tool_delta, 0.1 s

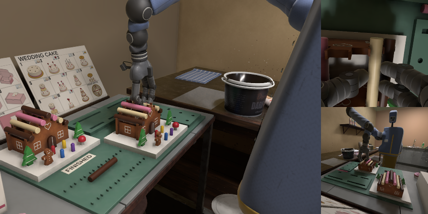R -53 375 1028, 9 99 14, 46 -17 87, 15, tips 0 -20 176, 15 17 177, -15 17 178. Camera 503, 1 36 93, 100 -4 0

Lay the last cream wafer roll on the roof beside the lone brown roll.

R500500500500500500496t500502499i500499500m500498499
